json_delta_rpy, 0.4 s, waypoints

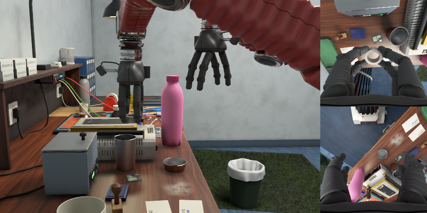R 466 70 267, -1 0 -100, 0 100 0, 126, tips 18 -74 147, 18 74 147, -18 74 147, -18 -74 147. L 571 278 185, 0 0 -100, 64 -77 0, 19, tips 19 17 146, 18 -18 146, -18 -20 146, -18 17 146. Camera -22 822 366, 66 -73 -19, -74 -67 1

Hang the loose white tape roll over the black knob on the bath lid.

{"right": {"position": {"x": 0.1, "y": 0.0, "z": 0.0}}, "left": {"position": {"x": 60.3, "y": 67.4, "z": 6.5}, "rotation": {"roll": 0.1, "pitch": 0.4, "yaw": 0.3}, "grip": 0.03, "thumb": {"thumb_x": -1.0, "thumb_y": -11.0, "thumb_z": -5.0}, "index": {"index_x": 0.0, "index_y": 16.0, "index_z": -6.0}, "middle": {"middle_x": 0.0, "middle_y": 17.0, "middle_z": -6.0}, "ring": {"ring_x": 0.0, "ring_y": -15.0, "ring_z": -6.0}}}
